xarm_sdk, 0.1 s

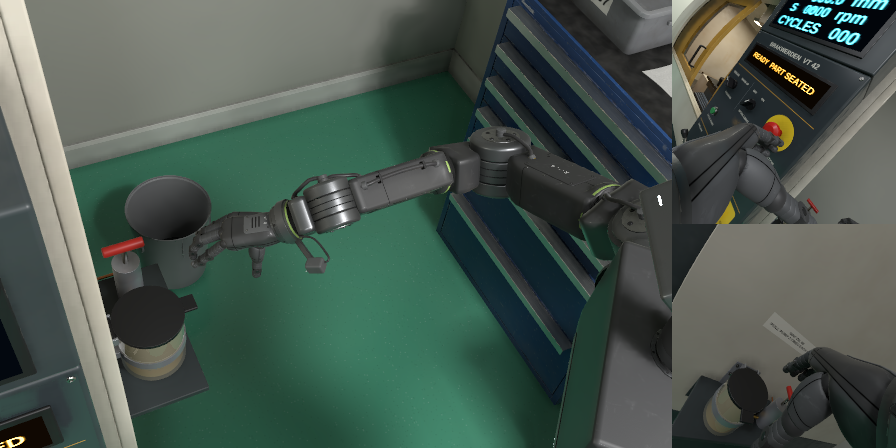R 625 -121 1051, 31 13 -94, 87 36 34, 81, tips 13 -11 103, 18 85 105, 3 89 105, -10 90 102, -24 88 86. L 512 316 1229, 31 -94 -13, -95 -31 -4, 81, tips 13 10 103, 18 -89 104, 3 -89 105, -11 -90 102, -24 -88 86. Camera 319 539 2070, 14 -61 -78, -94 -33 10
right.set_servo_cartesian([624.6, -121.0, 1051.1, 160.3, 0.1, 112.5])
right.set_gripper_position(850)
right.move_thumb(12.7, -10.6, 103.2)
right.move_index(17.7, 85.2, 105.5)
right.move_middle(3.4, 89.1, 105.3)
right.move_ring(-10.5, 89.6, 102.0)
right.move_little(-23.7, 88.1, 85.6)
left.set_servo_cartesian([512.0, 316.1, 1229.3, -161.4, -82.3, -90.4])
left.set_gripper_position(850)
left.move_thumb(12.6, 10.3, 103.3)
left.move_index(17.8, -89.0, 104.3)
left.move_middle(3.3, -89.5, 105.3)
left.move_ring(-10.6, -90.1, 102.1)
left.move_little(-23.6, -87.9, 85.8)

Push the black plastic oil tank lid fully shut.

finish()
